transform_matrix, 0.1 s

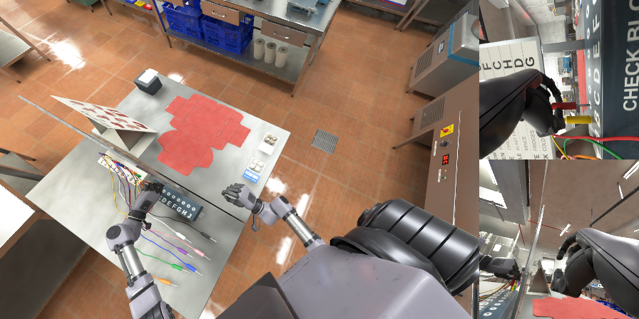R 333 -34 175, 73 63 -28, 44 -10 89, 8, tips 15 30 108, 22 63 109, 5 43 74, -11 40 66, -27 38 60. L 573 212 114, 88 -21 -42, 7 94 -33, 1, tips 14 -34 108, 22 -55 109, 5 -45 62, -12 -44 56, -28 -40 51. Base. Head -34 69. Camera 206 -32 861, 30 -20 -93, -57 -82 0
right matrix: -0.530 0.439 0.726 0.333 0.772 -0.104 0.627 -0.034 0.350 0.893 -0.284 0.175; gripper: 0.008; thumb: 0.015 0.030 0.108; index: 0.022 0.063 0.109; middle: 0.005 0.043 0.074; ring: -0.011 0.040 0.066; little: -0.027 0.038 0.060
left matrix: -0.464 0.072 0.883 0.573 -0.257 0.943 -0.212 0.212 -0.848 -0.326 -0.418 0.114; gripper: 0.001; thumb: 0.014 -0.034 0.108; index: 0.022 -0.055 0.109; middle: 0.005 -0.045 0.062; ring: -0.012 -0.044 0.056; little: -0.028 -0.040 0.051
base: 0.000 0.000 0.000
head: -0.601 1.201

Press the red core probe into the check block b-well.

right matrix: -0.530 0.439 0.726 0.333 0.772 -0.104 0.627 -0.034 0.351 0.893 -0.284 0.175; ring: -0.012 0.041 0.066; little: -0.027 0.038 0.059
left matrix: -0.465 0.072 0.883 0.572 -0.257 0.943 -0.212 0.212 -0.847 -0.325 -0.420 0.109; gripper: 0.000; thumb: 0.016 -0.043 0.104; index: 0.021 -0.047 0.105; little: -0.028 -0.041 0.050
